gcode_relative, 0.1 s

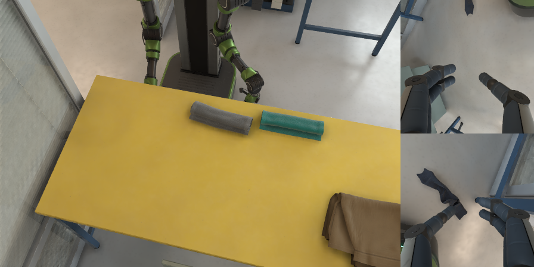R 405 -168 319, 45 -19 -87, 46 -79 41, 40, tips 0 -29 145, 12 28 147, -12 28 147. L 315 351 470, 49 -29 -82, -71 41 -57, 40, tips 0 29 145, 12 -28 147, -12 -28 147. Base. Camera 1448 435 2328, -45 -14 -88, -23 97 -3

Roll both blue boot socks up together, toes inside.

T1 G91 G1 X5.5 Y5.6 Z-2.5 A0.9 B0.8 C-3.1 S40.0
T2 G91 G1 X0.0 Y0.0 Z0.0 A0.0 B0.0 C0.0 S40.4
